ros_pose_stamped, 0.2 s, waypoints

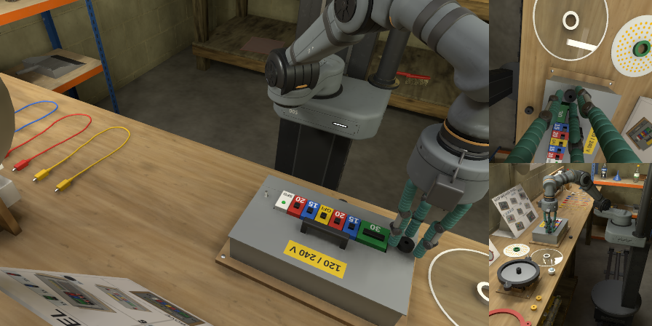R 506 302 945, 1 0 -100, 57 82 1, 31. Camera 933 198 1401, -68 -32 -66, -45 89 3
pose: {position: {x: 0.5060, y: 0.3020, z: 0.9452}, orientation: {x: 0.300, y: 0.954, z: 0.003, w: 0.003}}
gripper: {position: 0.0307}

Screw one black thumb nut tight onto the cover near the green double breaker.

pose: {position: {x: 0.5059, y: 0.3017, z: 0.9453}, orientation: {x: 0.073, y: 0.997, z: 0.003, w: 0.001}}
